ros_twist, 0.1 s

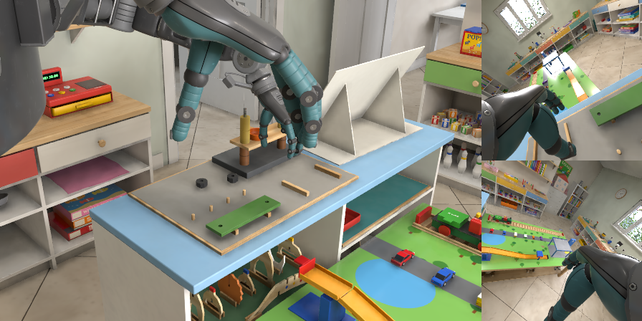R 388 -361 485, 0 0 -100, 100 0 0, 96, tips 15 -12 123, 21 106 124, 4 106 125, -13 107 122. L 532 338 137, -1 1 -100, -72 70 1, 68, tips 15 -5 124, 24 -89 126, 6 -88 125, -10 -41 66. Base. Camera 351 -829 682, 7 89 -44, 100 -7 1

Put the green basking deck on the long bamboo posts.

right_twist: {linear: {x: 0.000, y: 0.000, z: 0.000}, angular: {x: 0.00, y: 0.00, z: 0.00}}
right_gripper: {position: 0.096}
right_thumb: {thumb_x: 0.000, thumb_y: 0.000, thumb_z: 0.000}
right_index: {index_x: 0.000, index_y: 0.000, index_z: 0.000}
right_middle: {middle_x: 0.000, middle_y: 0.000, middle_z: 0.000}
right_ring: {ring_x: 0.000, ring_y: 0.000, ring_z: 0.000}
left_twist: {linear: {x: -0.134, y: -0.177, z: -0.068}, angular: {x: 0.02, y: 0.03, z: -0.12}}
left_gripper: {position: 0.069}
left_thumb: {thumb_x: 0.000, thumb_y: 0.000, thumb_z: 0.000}
left_index: {index_x: 0.000, index_y: 0.000, index_z: 0.000}
left_middle: {middle_x: 0.000, middle_y: 0.000, middle_z: 0.000}
left_ring: {ring_x: 0.000, ring_y: 0.000, ring_z: 0.000}
cmd_vel: {linear: {x: 0.000, y: 0.000}, angular: {z: 0.00}}
